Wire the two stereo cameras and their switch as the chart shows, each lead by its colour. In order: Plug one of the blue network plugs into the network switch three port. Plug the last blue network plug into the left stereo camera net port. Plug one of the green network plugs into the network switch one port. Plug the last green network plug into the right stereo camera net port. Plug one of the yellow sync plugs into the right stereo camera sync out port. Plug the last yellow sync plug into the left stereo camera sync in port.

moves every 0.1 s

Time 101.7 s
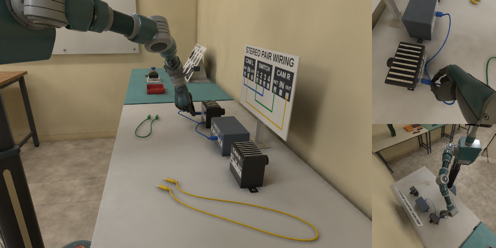C522 R509606549540581542495548412000t519555617i519572625m505540564r490538559l479538554e475514484

Rt506501500i504499501
R509498499t509501501i505497502
Rt512499501i505495501
Rt511497502i504492500
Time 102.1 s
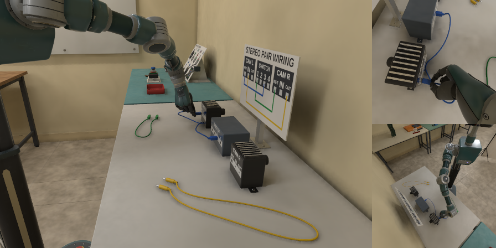C522 R509606549539582542495548412000t521556618i521574627m505540564r490538559l479538554e474514484

Rt510496502i503491498
R511498499
R507498498
R504498498t497502497i496499499
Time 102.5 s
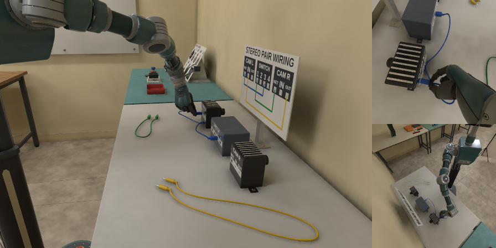C522 R509606549540582542494548412000t525554620i525571626m505540564r490538559l479538554e474514484

R504498498t495502497i495499498
Rt495503497i495500498
R500499499t499502498i496498498
R499499499t502501498i498496499
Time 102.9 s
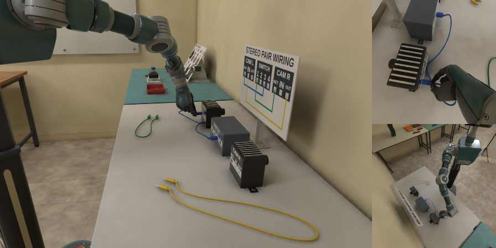C522 R510606548540581542495548412000t519555617i518573624m505540564r490538559l479538554e475514483

Rt505500498i501494500
hold
hold
hold
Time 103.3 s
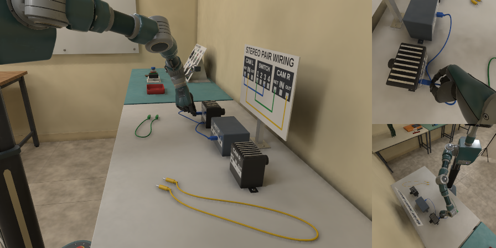C522 R510606548540581542495548412000t521553617i519571625m505540564r490538559l479538554e475514483

Rt505502503i499514500
Rt508508500i498516500
Rt509512497i497516500
Rt507507498i499509499
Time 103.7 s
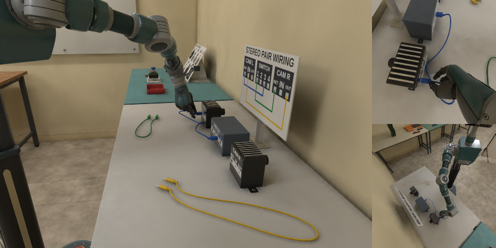C522 R509605549540581542496548412000t524558618i517587625m505540564r490538559l479538554e475513484

Rt505500500i501502500
Rt504496501i501498500
hold
Rt505497500
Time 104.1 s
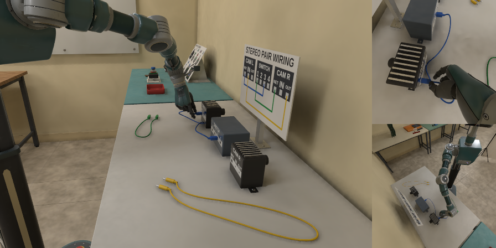C522 R509605549540581542495548412000t525556619i518587625m505540564r490538559l479538554e475513484

Rt504498500
Rt502499500
Rt496500500
Rt494502500
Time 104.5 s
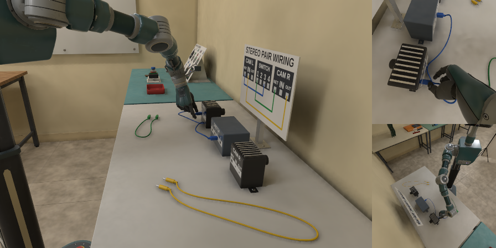C522 R511606548541581542495548412000t527554619i518587625m505540564r490538559l479538554e475513483

R497498499t495501500
R493491498t498500500
R488482496t502498500
R483473494t500499500i501500500
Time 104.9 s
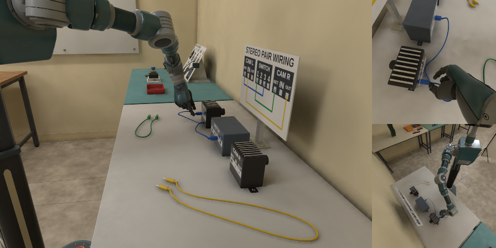C522 R508601547541581542495548412000t524553620i518587625m505540564r490538559l479538554e478510482

R478469492t496500500i502500500
R473470493t494500500
R471474494i502500501
R474480496t498500500
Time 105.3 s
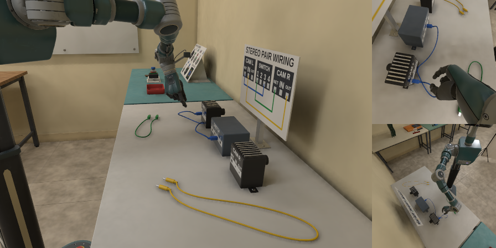C522 R497589545541581543496548412000t519553620i520587626m505540564r490538559l479538554e483499478

R480485497i501499500
R489492498
hold
hold
